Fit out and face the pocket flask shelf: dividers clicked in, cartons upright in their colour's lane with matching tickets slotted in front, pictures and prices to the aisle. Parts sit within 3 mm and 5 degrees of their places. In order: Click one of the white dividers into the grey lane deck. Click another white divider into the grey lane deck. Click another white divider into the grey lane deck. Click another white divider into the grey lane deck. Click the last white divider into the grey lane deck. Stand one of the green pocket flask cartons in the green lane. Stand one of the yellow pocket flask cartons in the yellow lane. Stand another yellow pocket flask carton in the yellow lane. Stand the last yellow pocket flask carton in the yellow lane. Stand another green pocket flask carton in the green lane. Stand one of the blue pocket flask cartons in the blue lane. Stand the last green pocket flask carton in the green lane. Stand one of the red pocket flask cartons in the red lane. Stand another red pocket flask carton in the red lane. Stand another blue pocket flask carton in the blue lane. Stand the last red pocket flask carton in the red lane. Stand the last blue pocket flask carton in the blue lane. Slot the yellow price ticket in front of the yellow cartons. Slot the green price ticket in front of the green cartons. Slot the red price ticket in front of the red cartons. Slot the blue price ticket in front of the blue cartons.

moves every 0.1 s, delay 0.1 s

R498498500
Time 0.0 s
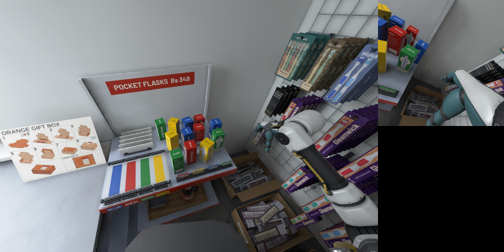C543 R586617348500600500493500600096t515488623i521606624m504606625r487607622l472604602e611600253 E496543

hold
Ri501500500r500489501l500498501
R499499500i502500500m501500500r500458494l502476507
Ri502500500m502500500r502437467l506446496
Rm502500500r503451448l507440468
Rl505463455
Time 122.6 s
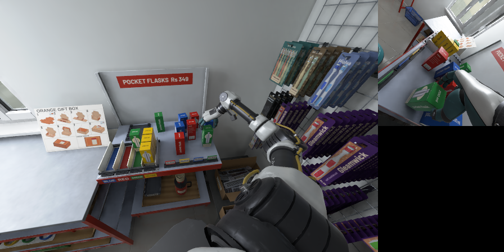C541 R529631396498598518401500489061t515509624i524585625m506585625r490540566l479539560e580584318 E460540

R499506498t500505500i500495500m500495500
Rt500504500i500495500m500495500
Rt500499500i500495500m500495500
Rt501503500i500499500m500499500
R500499499t501508500i499498500m500498499r500500498l500500499
Rt501514499i499497500m500497499r500500497l500500497
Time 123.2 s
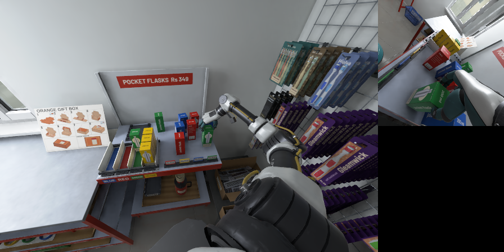C541 R529634396498598518401499489053t515511624i524579625m506579626r490540566l479539560e580586318 E460540

Ri499495500m500495499
Rt501512499i500493499m500493499r500500497l501500497
R499494499r500500497
R499487499r500500497l501501498
R499472499r500500497l500500498
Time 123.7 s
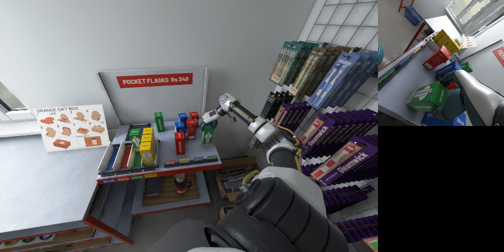C541 R529633396498598518401499489051t515513624i524579625m507579625r491540561l479539555e580586318 E460540

R500455498
R500441498r500501497l500500498
R500434498
R494434499500499500500
R484442499499498500500r499501499l500501499
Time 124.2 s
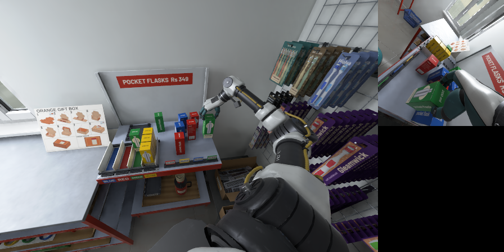C541 R529608396498598518401500489051t515513624i524579625m507579625r491541557l479540552e583575320 E460540

R468452500499498500500
R450461501500498500500
R437470500500498499500r500501499l500501499
R430480498
R428489494
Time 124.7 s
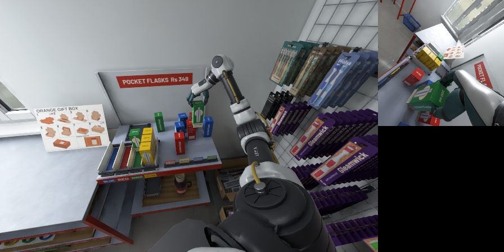C541 R508589397497598517401500486051t515513624i524579625m507579625r490542556l478541551e559583331 E460540

R429495491
R431497487
R431497485
R431497481
R431498478
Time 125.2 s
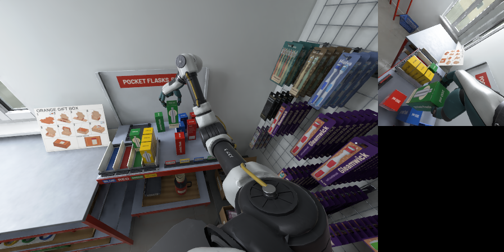C541 R473587392498599517401500486051t515513624i524579625m507579625r490542556l478542551e523589334 E460540

R433498475
R434497473
R437497470
R438497468
R445498468
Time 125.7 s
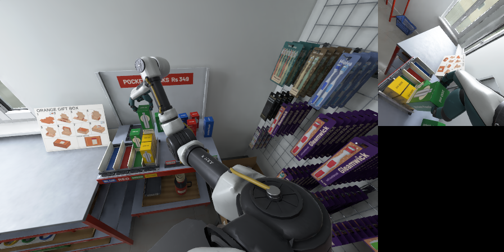C541 R440587379498599517401500486051t515513624i524579625m507579625r490542556l478542551e494589324 E460540

R453499470
R465506477
R478517485
R490533492
R497547496
